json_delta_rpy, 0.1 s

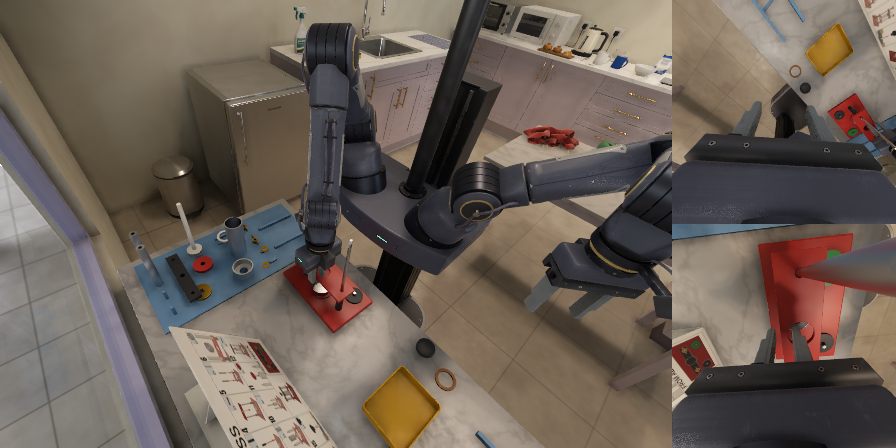R 381 18 104, 0 0 -100, -100 4 0, 23. L 253 441 365, 0 0 -100, 65 -76 0, 63. Base. Camera 713 362 762, -53 -48 -70, -73 67 9

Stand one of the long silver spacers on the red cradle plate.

{"right": {"position": {"x": 0.9, "y": -0.3, "z": 6.0}, "rotation": {"roll": 0.4, "pitch": -0.1, "yaw": 0.0}, "grip": 0.36}}
